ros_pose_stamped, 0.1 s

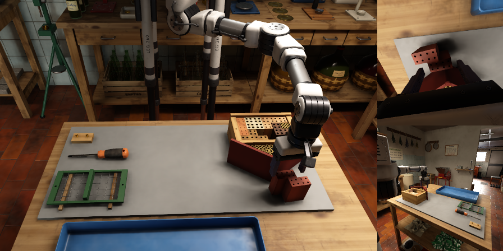R 821 280 114, 0 0 -100, 12 -99 0, 78. Base. Camera 1328 -45 754, -74 5 -67, 5 100 2
pose: {position: {x: 0.8206, y: 0.2804, z: 0.1142}, orientation: {x: -0.998, y: -0.061, z: 0.002, w: 0.001}}
gripper: {position: 0.0784}
base: {forward: 0.0000, left: 0.0000, turn_left: 0.000}

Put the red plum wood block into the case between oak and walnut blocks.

pose: {position: {x: 0.8206, y: 0.2804, z: 0.0962}, orientation: {x: -0.998, y: -0.061, z: 0.002, w: 0.002}}
